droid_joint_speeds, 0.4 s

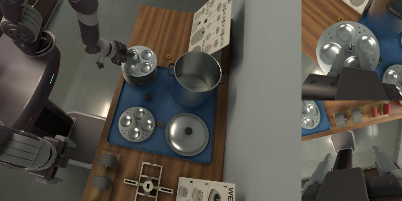R joints 2 1 13 127 0 39 -1, 333 -196 341, 0 0 -100, 0 -100 0, 94. L joints 14 21 51 118 15 -52 4, 391 317 178, 58 35 -74, 52 -85 0, 33. Torso joints 828. Base. Camera 606 -194 971, -10 37 -92, 97 24 0

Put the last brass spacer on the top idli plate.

[0.00, 0.00, 0.00, 0.00, 0.00, 0.00, 0.00, 0.00, -0.37, -0.02, -0.08, -0.03, -0.12, 0.12, -0.08, 0.68, 0.000, 0.000, 0.000, 0.000]
